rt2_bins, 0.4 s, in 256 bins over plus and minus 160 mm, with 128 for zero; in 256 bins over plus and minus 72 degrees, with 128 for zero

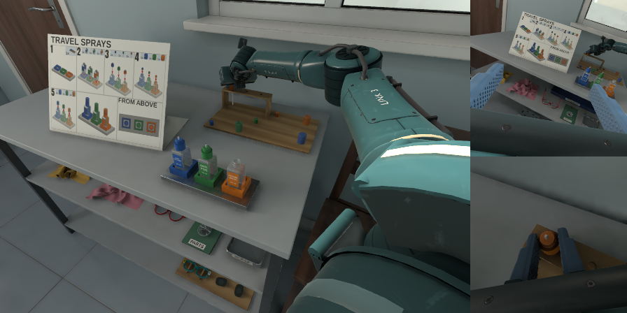R 693 -572 103, 69 -37 -62, -47 -88 0, 24. L 342 312 284, 71 -70 -7, -70 -71 3, 110. Base. Head -41 40. Camera 93 -56 430, 58 -50 -64, -66 -75 0

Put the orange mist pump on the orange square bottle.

0 128 128 158 128 128 128 254 128 128 128 128 128 128 0 128 128 128 128 128
